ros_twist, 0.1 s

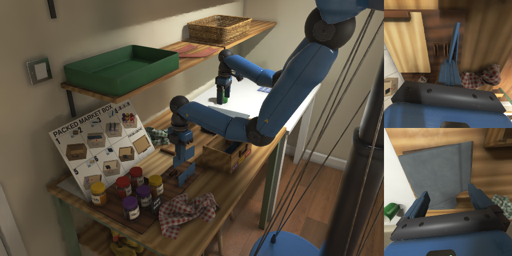R 551 -347 177, 0 0 -100, 0 100 0, 94. L 535 159 122, 0 0 -100, -97 26 0, 3. Base. Camera 33 1052 815, 39 -78 -48, -89 -45 0

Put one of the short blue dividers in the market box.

right_twist: {linear: {x: 0.000, y: 0.000, z: 0.000}, angular: {x: 0.00, y: 0.00, z: 0.00}}
right_gripper: {position: 0.094}
left_twist: {linear: {x: -0.045, y: -0.098, z: 0.064}, angular: {x: 0.04, y: -0.03, z: -0.61}}
left_gripper: {position: 0.000}
cmd_vel: {linear: {x: 0.000, y: 0.000}, angular: {z: 0.00}}
